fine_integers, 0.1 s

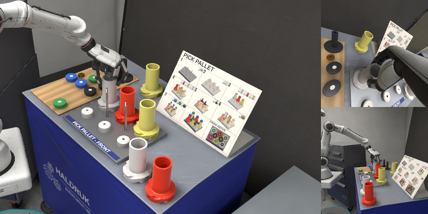R 591 249 146, 1 -1 -100, 96 -28 1, 56, tips 20 27 177, 34 104 178, 8 105 178, -14 61 79, -31 60 72. Base. Camera 166 -1123 1053, 36 72 -59, 91 -41 6
59083,24877,14630,25073,18752,83,5632,1986,2651,17652,3369,10371,17816,848,10455,17800,-1444,6120,7932,-3118,5956,7193,0,0,0

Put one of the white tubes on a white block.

59061,24863,14547,25066,18753,81,4305,1913,2651,17653,3373,10273,17816,851,10353,17799,-1496,6104,7971,-3054,5951,7195,3,1,0
